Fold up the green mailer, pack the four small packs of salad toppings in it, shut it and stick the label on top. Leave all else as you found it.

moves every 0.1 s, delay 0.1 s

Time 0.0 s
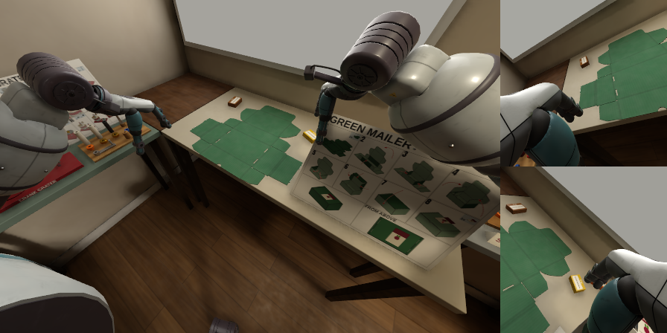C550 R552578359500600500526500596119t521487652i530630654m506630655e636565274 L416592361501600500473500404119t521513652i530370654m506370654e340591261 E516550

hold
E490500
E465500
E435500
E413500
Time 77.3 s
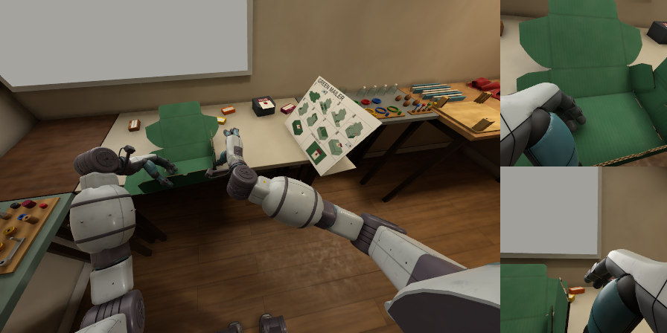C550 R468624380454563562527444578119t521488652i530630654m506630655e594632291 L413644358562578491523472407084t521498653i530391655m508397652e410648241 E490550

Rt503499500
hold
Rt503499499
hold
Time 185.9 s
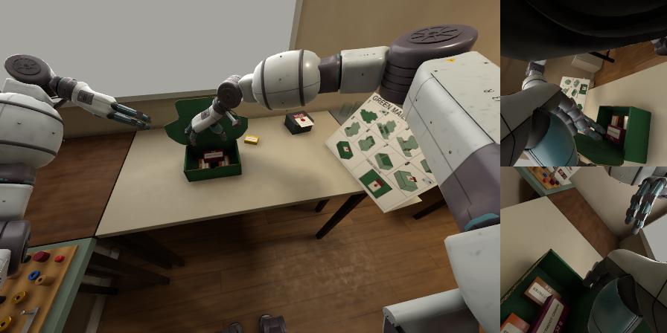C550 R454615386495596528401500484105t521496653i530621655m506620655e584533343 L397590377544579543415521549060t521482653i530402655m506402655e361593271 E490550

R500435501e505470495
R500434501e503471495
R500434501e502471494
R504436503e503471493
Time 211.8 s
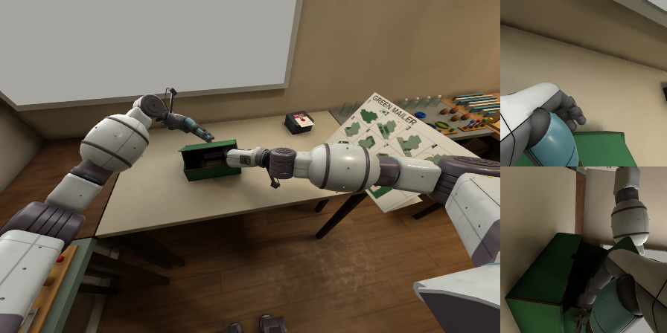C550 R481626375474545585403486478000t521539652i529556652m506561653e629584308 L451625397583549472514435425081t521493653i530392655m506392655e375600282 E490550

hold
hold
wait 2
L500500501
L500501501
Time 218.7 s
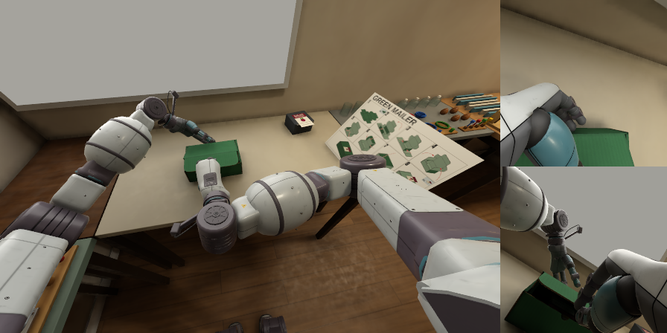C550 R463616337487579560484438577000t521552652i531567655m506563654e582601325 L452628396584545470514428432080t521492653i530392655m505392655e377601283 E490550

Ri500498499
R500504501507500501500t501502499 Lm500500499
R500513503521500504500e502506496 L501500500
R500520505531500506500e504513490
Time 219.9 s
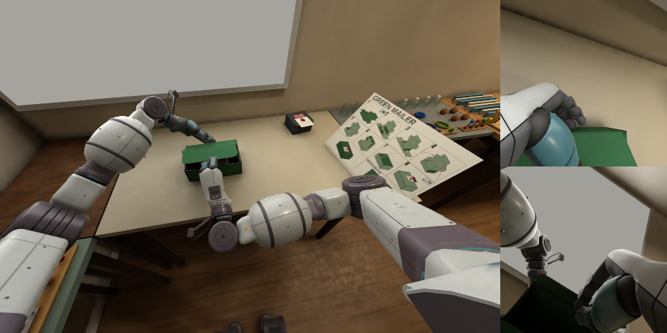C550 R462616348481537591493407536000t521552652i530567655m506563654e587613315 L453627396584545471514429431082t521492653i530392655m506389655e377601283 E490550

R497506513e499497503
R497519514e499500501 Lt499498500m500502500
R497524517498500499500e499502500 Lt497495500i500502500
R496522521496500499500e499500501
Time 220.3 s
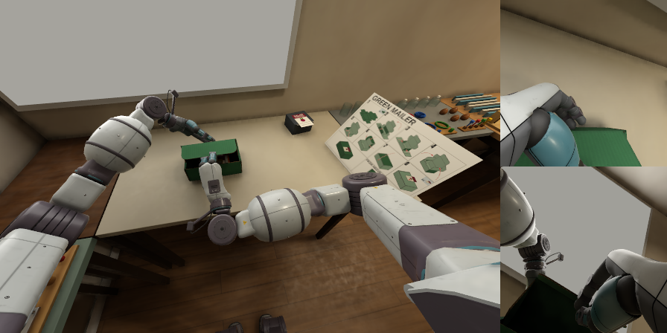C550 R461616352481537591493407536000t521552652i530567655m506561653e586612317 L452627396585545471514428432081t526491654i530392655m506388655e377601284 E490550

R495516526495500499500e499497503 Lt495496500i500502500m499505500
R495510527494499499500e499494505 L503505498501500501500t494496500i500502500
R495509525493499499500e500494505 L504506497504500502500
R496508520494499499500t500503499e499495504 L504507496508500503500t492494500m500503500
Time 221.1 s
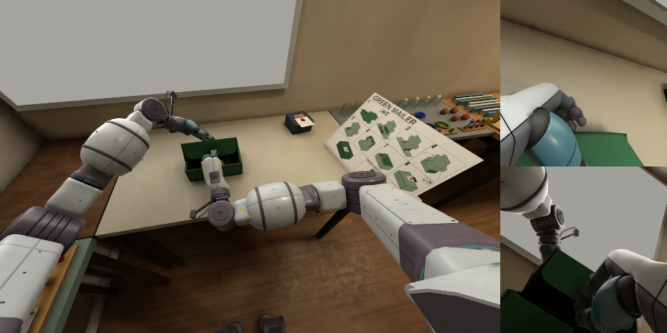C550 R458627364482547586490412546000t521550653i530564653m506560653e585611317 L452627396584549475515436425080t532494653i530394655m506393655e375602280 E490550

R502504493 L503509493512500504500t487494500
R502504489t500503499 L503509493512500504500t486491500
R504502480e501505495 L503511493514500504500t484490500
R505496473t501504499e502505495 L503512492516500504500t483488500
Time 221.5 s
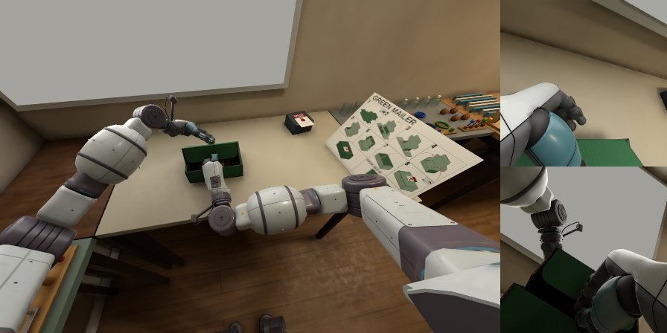C550 R459630360482548586490412547000t520550653i530563654m506560652e586613315 L453627394582554483517447417088t533500653i530392655m506392655e371604274 E490550

R506491470t502514495i500496498m500501500e502505495 L503514491517500505500t482486500
R506487472t503524491i499490495m500498499e502504496 L504516491517500506500t480485500
R505481477t504527490i499489495m500498499e501501498 L504517492517500506500t477485500
R504481484 L505519494516500505500t474485499
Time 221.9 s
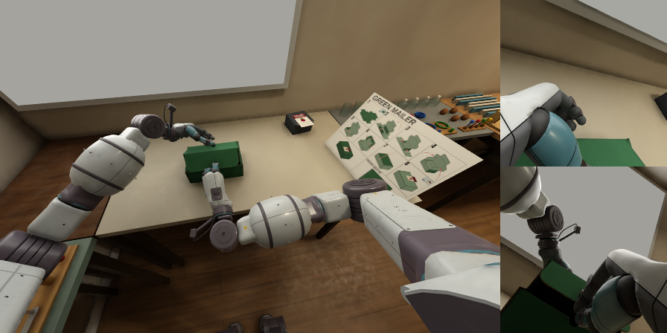C550 R462628348482547586490412546000t520550652i530561652m506558651e587616314 L453628393581559494519464409085t536497653i530392655m506392655e368607267 E490550

R502488495 L505519495514500505500t472490499
R501496502 L502515497513500505500t471495497
Rt504522490i499488494 L499507499512500504500t481497497
Rt502514494i500493497m500499499 L499510498509500503500t482496497
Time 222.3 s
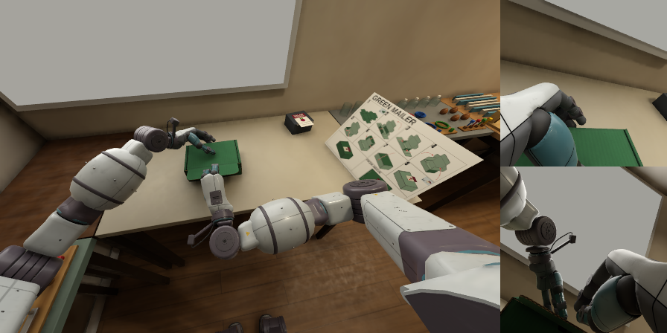C550 R462623343482547586491412546000t520554652i530564654m506561653e587616313 L454631391578563504520481404075t519487653i530392655m506392655e367611260 E490550

Rt501507497i500497499m500501501 Lt482497497
Rt500499499i500501500m500503501 Lt482499497
Ri500502500 L500513501503501502500t482500497
Rm500502501 Lt482501498
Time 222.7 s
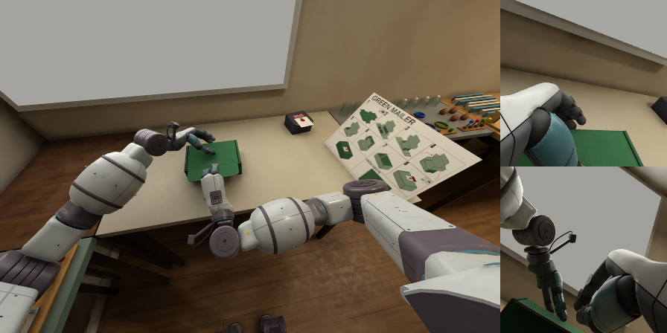C550 R463623343482547586491412546000t520552652i531565654m505562653e587616313 L454631391577563508521487403075t520487653i530392655m506392655e366612259 E490550

Lt482501498
hold
Ri500499500 Lt482502497
R499501503t501507498i499495499m500497499 Lt482503497
Rt502516494i499489496m501494497 L500512499t482503497
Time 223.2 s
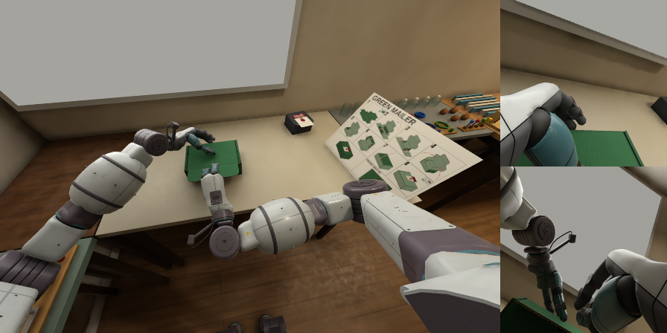C550 R463623343482547586491412546000t520552651i531567654m505564654e587616313 L454631391577563508520487403077t521489653i530392655m506392655e366612259 E490550

Rt502515495 Lt482504498
Rt501506498i500496499m500498499
Rt500498501i500501501m500501501 Lt482505498
R499500502m500501500
R497500509489501497500t500499500e500509492 L501510498500501501500t482506497
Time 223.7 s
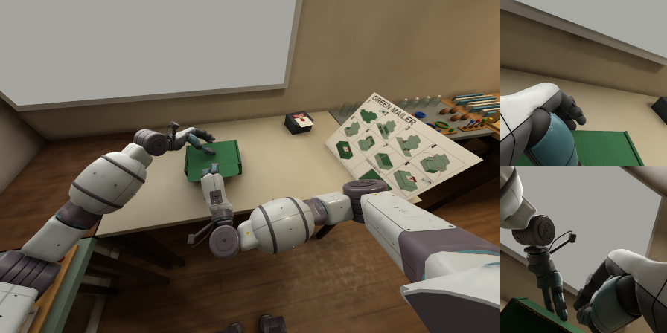C550 R462623343482547586491412546000t520553651i531566655m506563654e587616313 L454631391577563508521487403077t521489653i530392655m506392655e366612258 E490550

R494499518474502494500m500499500e498522480 L502509498497502501500
R494501521466501494500m500499500e491527476 L501505499493502500500t482507497
R495504519467500494500e486515490 L500501501487501499500t483508498
R496513512475500495500t500501500i499499499e488505500 L499499504483501497500t488505498
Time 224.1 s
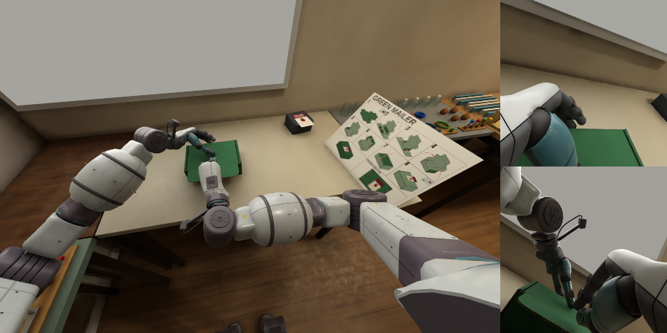C550 R461624348487572569487430570000t520552652i531566655m506563654e585623307 L454631391578562503519480404080t516492652i530392655m506392655e367611261 E490550

R498520505487500498500e496502498 L498496507481501497500t493502499
R500528502e504505492 L499495508481500497500t505499501
R500528504503500501500e507506490 L500494507481500497500t514496503
R499525509507500501500e507505491 L499496506483500497500t515496502
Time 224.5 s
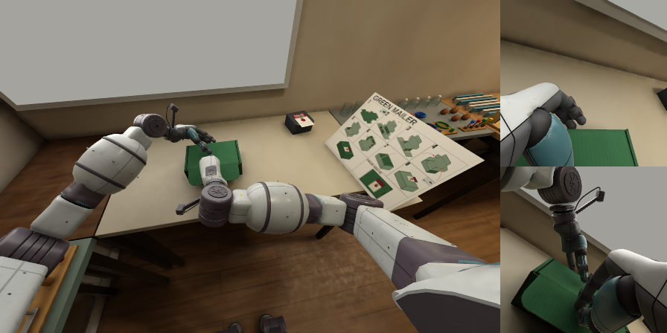C550 R460632350491586550484449585000t520553652i531567654m506563654e583625305 L454630392581557486517454413085t505497651i530392655m506392655e370606270 E490550

R498523513510500502500t500502500i500498500e507505492 L499498506485501497500t510497501
R498518512509500501500t500501500 L498499507487501498500t505498500
R500513507i500503501 L499501506487500498500
R503501495502500500500 L500502504489500499500m498509500
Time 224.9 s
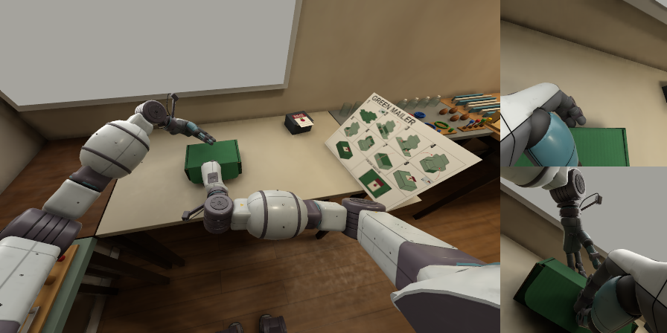C550 R459638354488579560485439578000t519550653i530562653m506563654e585627303 L453627395583549474514435425084t520492653i530392655m507385655e374601281 E490550

R506489480502500500500e503503495 Lm498511500
R507475468e501502496 L501501499498500500500m498510499
R507465463e496502498 Lm499506499
R504459472e491499504
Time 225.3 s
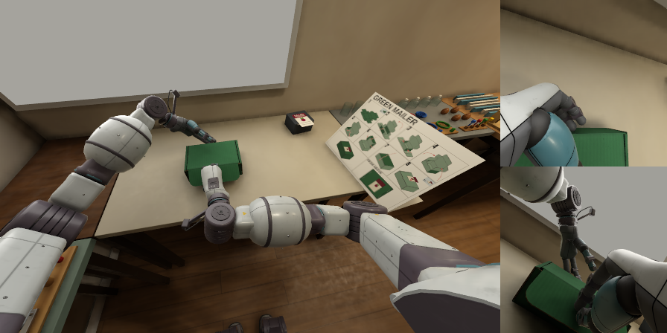C550 R461633346488577562485436576000t520551652i530566654m506563654e586628300 L453627395584545469513428432079t521492653i530392655m506393654e376600283 E490550

R501454488498500500500i500499500e485494514
R500462500497501499500e485492515 Lm499500500
R500483502 Lm500498501
R500496500t500502500 Lm501496501
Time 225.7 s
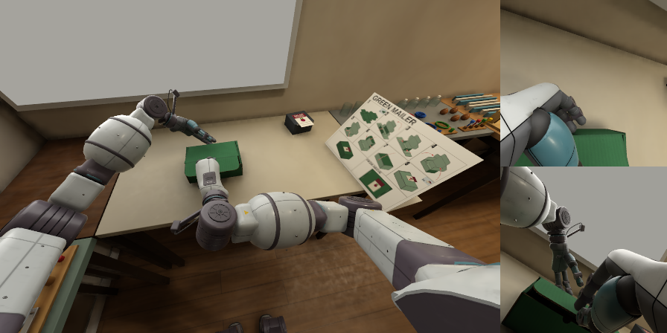C550 R462616339488578561485438577000t520552652i530566654m506563654e582626304 L453627395584545469513428431078t521492653i530392655m505396654e376600283 E490550

Ri500498500
hold
Ri500498499 Lm500499500
hold
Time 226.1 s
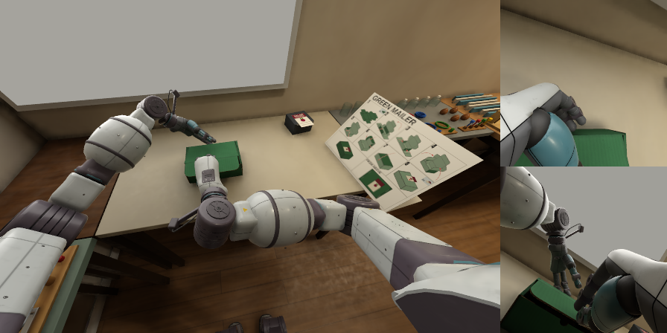C550 R462615340489579561485438577000t519552653i530566655m506564654e581626305 L453627395584545469513428431079t521492653i530392655m506393655e376600284 E490550

L499502500
R500501499 L499502500
hold
hold
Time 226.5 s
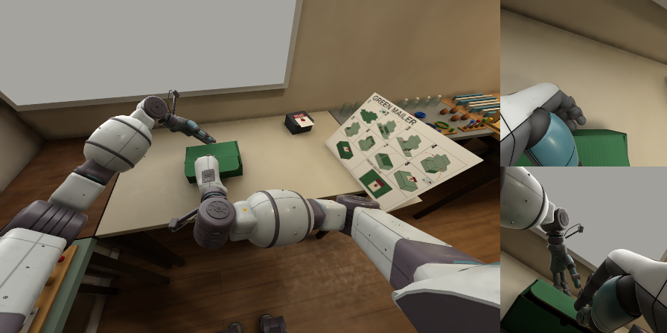C550 R462615339489579561485438577000t519552653i531566654m506564654e581626305 L453627395584545469513428431080t521492653i530392655m506392655e376600283 E490550

Rt500503500
R500503500503500501500
R502511497516499504500 L500500498
R504519493528499506500t500501499e525500490 L500500496500499500500
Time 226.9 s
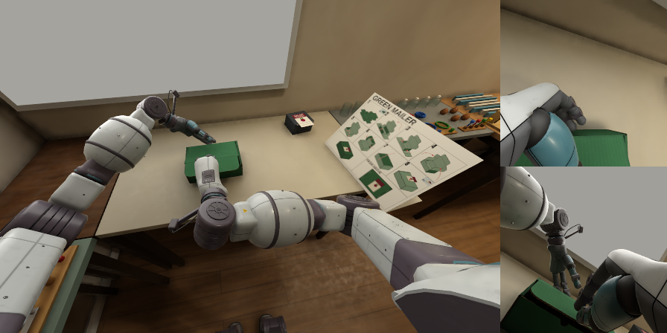C550 R462616339489578562486437576000t519552653i531566654m506564654e581626304 L453627395584545469513428431080t521492653i530392655m506392655e376600283 E490550

R504523492533499506500e522497494 L500499494501499500500
R503521496531499506500e513498495 L500498495501499500500
R500515505520499504500t500503499
R497506512508499502500
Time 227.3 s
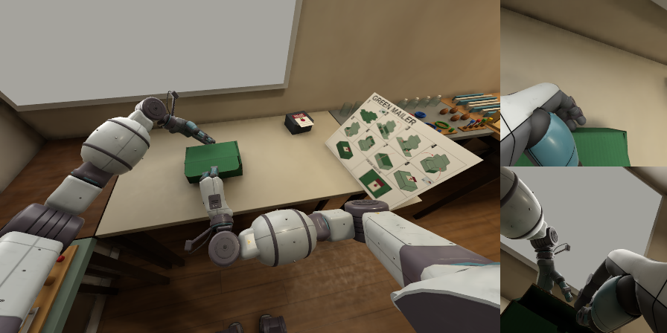C550 R463622338483544588492410543000t519552653i531566654m506564654e589626301 L453627394584545471514429431080t521492653i530392655m506391655e375601281 E490550

R497500512i499499500 L500500500
R499500506500500500500
Lm499503500
hold
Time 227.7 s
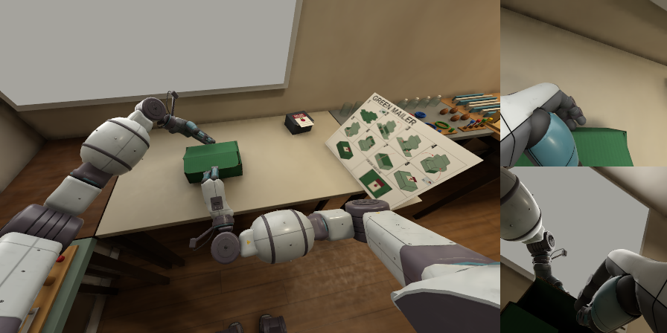C550 R463624342481537591493407537000t519552653i530566655m506564654e590626301 L453627393584545471514429431081t521492653i530392655m506390655e375601281 E490550

hold
hold
hold
Lm499503499
hold
Lm500504499
Lm500504500
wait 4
Lm500504500
hold
hold
Lm499505500
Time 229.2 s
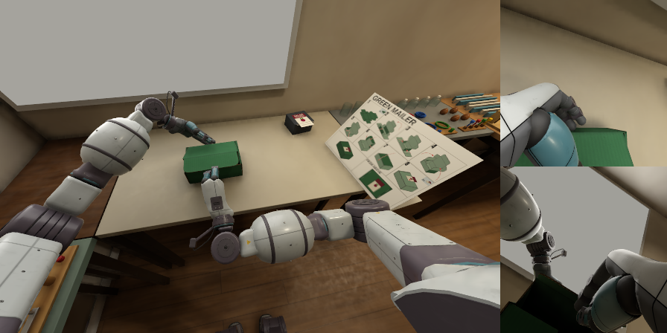C550 R463623342481537591493407536000t519552653i530566655m506564654e590626301 L453627393584546471514429431080t521492653i530392655m506391655e375601281 E490550

hold
hold
hold
hold
hold
Lm500505500
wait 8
Lm500505499
hold
hold
hold
hold
Rt501503500
Lm500504500
Rt501502500
hold
hold
hold
hold
hold
Lm499504500
hold
hold
Lm499504499
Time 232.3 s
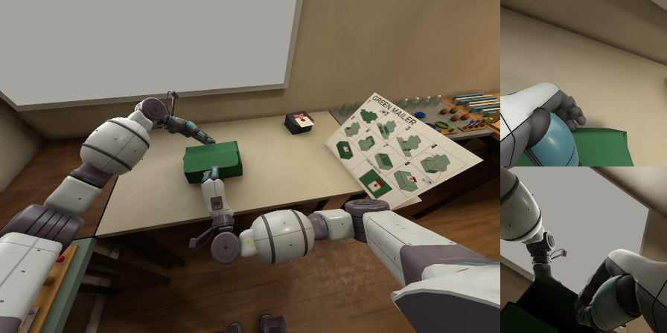C550 R463623342481537591493407536000t519552653i530566655m506564654e590626301 L453627393584546471514429431080t521492653i530392655m506392654e375601281 E490550

hold
hold
hold
Lm500504500
hold
hold
hold
hold
hold
hold
hold
hold
hold
hold
Lm500504500
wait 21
Lm500504501
hold
hold
hold
Lm499504499
hold
Lm499503499
Ri500499500
R500500499
R501500495
R502498493m500500499
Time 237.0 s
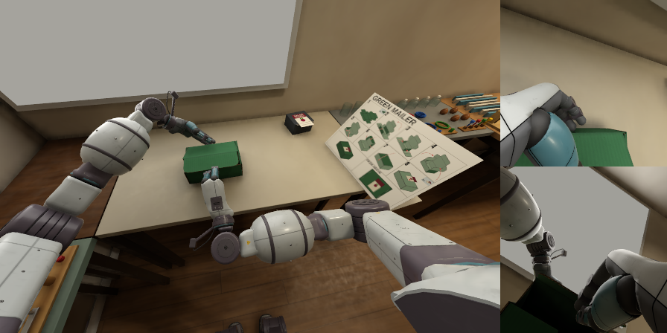C550 R463623341481537591493407536000t519552653i530567655m506564654e590626301 L453627393584545471514429431080t521492653i530392655m505392655e375601281 E490550

R501493495i500498499m500500499 Lm500502500
R500488499m500499500e499496506 Lm501501500
R499484503i500498499
R499487504
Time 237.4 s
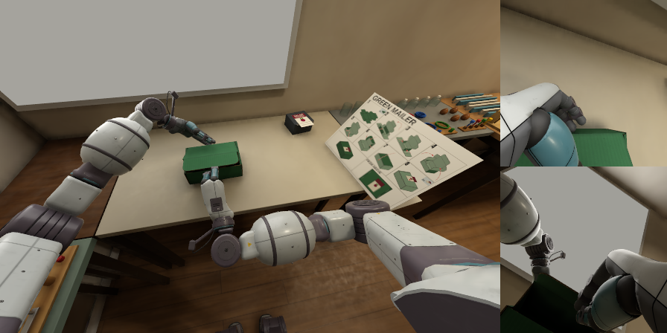C550 R463621340481537591493407537000t519552653i530566655m505565654e590626301 L453627393584545471514429431079t521492653i530392655m505394654e375601281 E490550

R499493501 Lm500499500
Lm500498500
hold
hold
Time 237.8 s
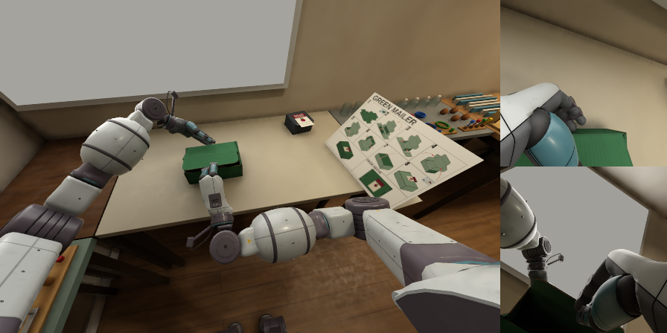C550 R463617340481537591493407537000t519552653i530566655m505564655e589625303 L453627393584545471514429431079t521492653i530392655m506393654e375601281 E490550

hold
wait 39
R500494501
R500488501
R500490503
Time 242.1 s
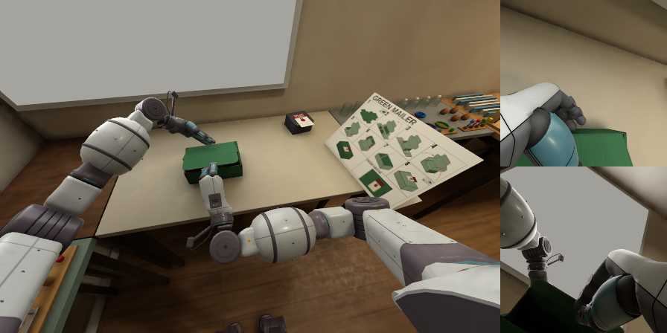C550 R463616340481537591493407537000t519552653i530566655m505564655e589625303 L453627393584545471514429431080t521492653i530392655m506392654e375601281 E490550

R499496505
R499500506
R499501506e500496505
R499501504e501496504
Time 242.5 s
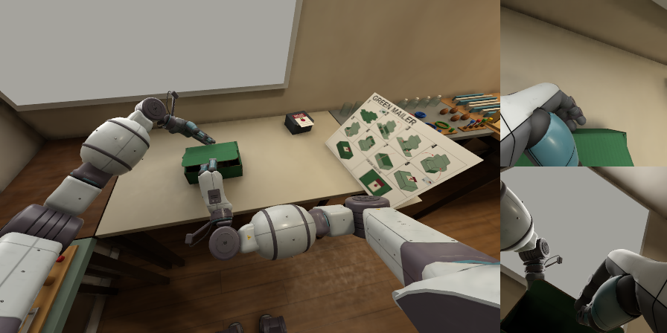C550 R462614342481537591493407537000t519552653i530566655m505564655e589624304 L453627393584545471514429431080t521492653i530392655m506392654e375601281 E490550

Re501498502
hold
hold
R500500501
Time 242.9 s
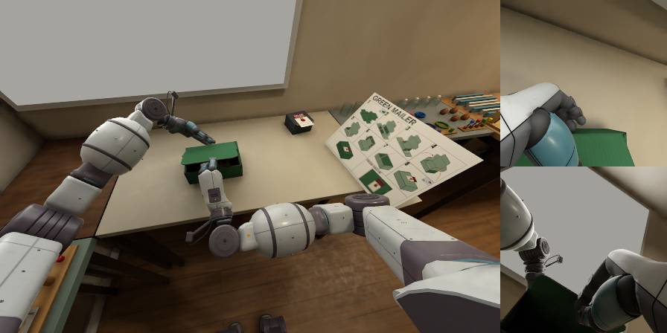C550 R462614343481537591493407537000t519552653i530566655m505564655e589623305 L453627393584545471514429431080t521492653i530392655m506392654e375601281 E490550

hold
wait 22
R502501489
R504501480
R504499482
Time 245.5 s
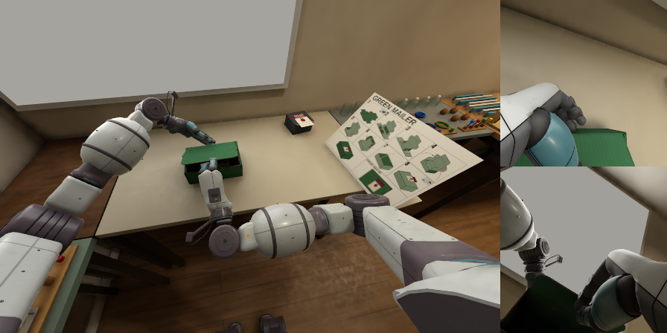C550 R463614342481537591493407537000t519552653i530566655m505564655e589624304 L453627393584545471514429431080t521492653i530392655m506392654e375601281 E490550

R502493491
R500486498e499495506
R499480502e498493510
R499485502500499500500
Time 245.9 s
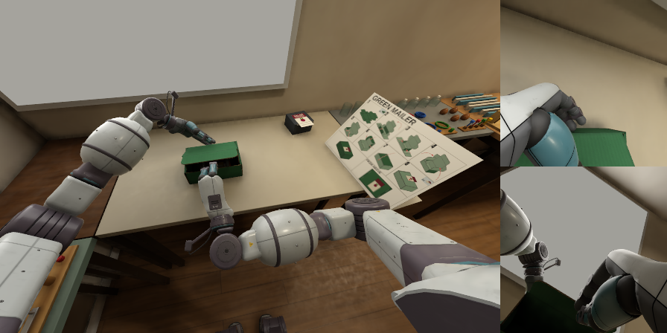C550 R464612337481537591493407537000t519552653i530566655m505564655e589625303 L453627393584545471514429431080t521492653i530392655m506392654e375601281 E490550

hold
hold
hold
hold
